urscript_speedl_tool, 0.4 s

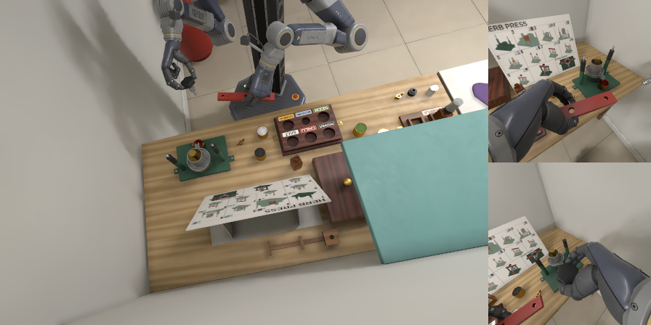R -318 729 553, 47 71 -53, -75 0 -66, 42, tips 15 17 124, 23 74 125, 6 75 125, -10 43 56, -22 42 51. L -121 819 529, -56 83 7, 4 -6 100, 24, tips 15 -27 124, 24 -66 125, 7 -67 125, -10 -43 56, -22 -42 51. Base. Camera 999, -15 94 31, 99 16 0

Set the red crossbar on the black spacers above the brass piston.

speedl(in_tool([0.000, -0.002, -0.002, 0.00, 0.00, 0.00]), a=5) # right
rq_move(182) # right
set_thumb([-0.004, 0.000, 0.000]) # right
set_index([0.000, 0.000, 0.000]) # right
set_middle([0.000, 0.000, 0.000]) # right
set_ring([0.000, 0.000, 0.000]) # right
set_little([0.000, 0.000, 0.000]) # right
speedl(in_tool([0.000, 0.003, -0.001, 0.00, 0.00, 0.00]), a=5) # left
rq_move(230) # left
set_thumb([0.000, 0.000, 0.000]) # left
set_index([0.000, 0.000, 0.000]) # left
set_middle([0.000, 0.000, 0.000]) # left
set_ring([0.000, 0.000, 0.000]) # left
set_little([0.000, 0.000, 0.000]) # left
set_base([0.001, 0.001, 0.001])
